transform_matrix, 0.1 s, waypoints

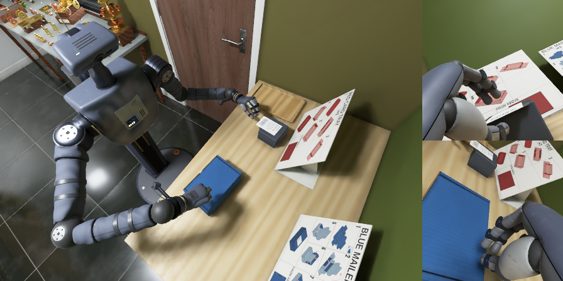R 538 -75 154, 5 20 -98, 26 94 20, 4, tips 15 37 125, 23 56 125, 7 57 125, -10 40 66, -22 39 59. L 470 448 90, 85 -32 -43, -44 4 -90, 34, tips 15 -23 125, 24 -72 126, 6 -71 125, -10 -41 66, -21 -39 60. Base. Camera 778 -205 969, -39 37 -84, 79 60 -9
right matrix: -0.964 0.261 0.048 0.538 0.265 0.943 0.199 -0.075 0.007 0.204 -0.979 0.154; gripper: 0.004; thumb: 0.015 0.037 0.125; index: 0.023 0.056 0.125; middle: 0.007 0.057 0.125; ring: -0.010 0.040 0.066; little: -0.022 0.039 0.059
left matrix: -0.299 -0.438 0.848 0.470 -0.948 0.037 -0.315 0.448 0.107 -0.898 -0.426 0.090; gripper: 0.034; thumb: 0.015 -0.023 0.125; index: 0.024 -0.072 0.126; middle: 0.006 -0.071 0.125; ring: -0.010 -0.041 0.066; little: -0.021 -0.039 0.060
base: 0.000 0.000 0.000

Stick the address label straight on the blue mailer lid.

right matrix: -0.964 0.262 0.051 0.537 0.267 0.942 0.201 -0.075 0.005 0.207 -0.978 0.154; middle: 0.006 0.056 0.125; ring: -0.010 0.040 0.065; little: -0.021 0.040 0.059
left matrix: -0.299 -0.441 0.846 0.471 -0.948 0.040 -0.315 0.448 0.105 -0.896 -0.430 0.083; gripper: 0.033; thumb: 0.015 -0.022 0.124; index: 0.024 -0.071 0.125; little: -0.021 -0.039 0.059
base: 0.000 0.000 0.001
